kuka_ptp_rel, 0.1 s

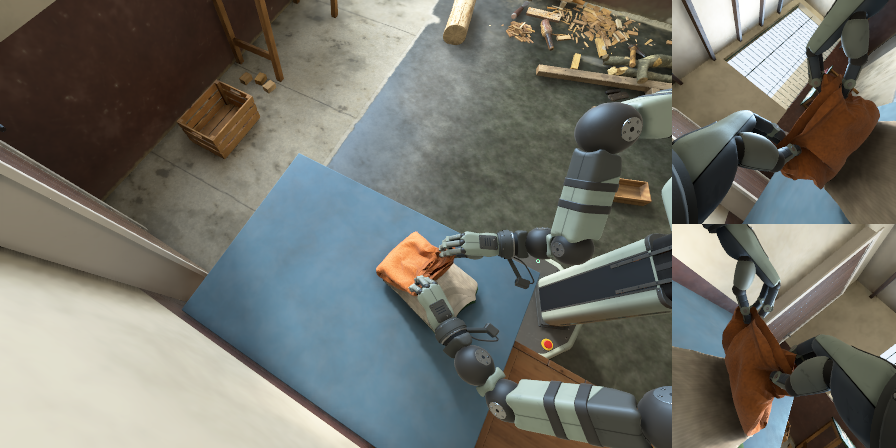R joints 97 -18 53 87 77 61 28, 548 69 984, 58 2 -82, 82 3 58, 3, tips 14 37 103, 17 54 106, 3 52 106, -10 46 103. L joints 100 30 14 70 -55 -12 -65, 613 157 993, 31 -48 -82, -44 69 -57, 0, tips 19 -36 103, 18 -49 107, 7 -45 105, -10 -39 103. Torso joints 823. Base. Camera 760 321 1748, 9 -37 -93, -99 -13 -5

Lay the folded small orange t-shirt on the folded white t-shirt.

R: PTP_REL {A1 -0.81, A2 -0.61, A3 0.04, A4 -0.44, A5 1.13, A6 0.35, A7 0.96}
R: GRIP(0.0)
L: PTP_REL {A1 -0.40, A2 0.43, A3 -0.31, A4 0.38, A5 -0.50, A6 0.09, A7 -0.70}
